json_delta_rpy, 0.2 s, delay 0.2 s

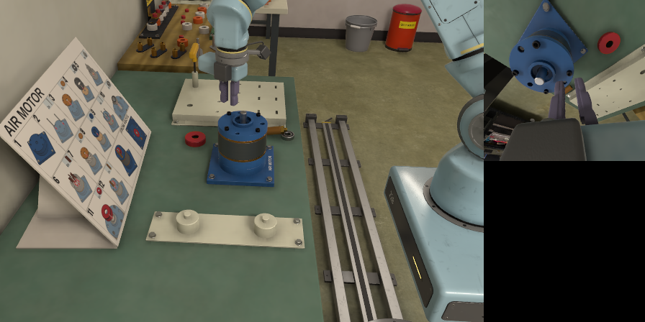R 520 -219 140, 0 0 -100, 85 -53 0, 15. Base. Camera 463 624 574, 3 -81 -58, -100 -5 2

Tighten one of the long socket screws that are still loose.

{"arm": {"position": {"x": 1.0, "y": -3.0, "z": -9.5}, "rotation": {"roll": -0.1, "pitch": 0.1, "yaw": 24.5}}}
